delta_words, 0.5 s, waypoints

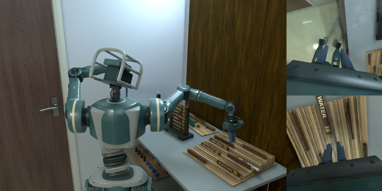R 532 762 1378, 9 99 -15, -85 0 -52, 15. L -144 549 1634, 0 100 0, 100 0 2, 36. Base. Camera 918, 0 32 95, 100 1 0

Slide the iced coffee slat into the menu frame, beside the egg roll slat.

R right 32 down 66 near 46 ccw 2 L right 0 tipaway 0 B500500500
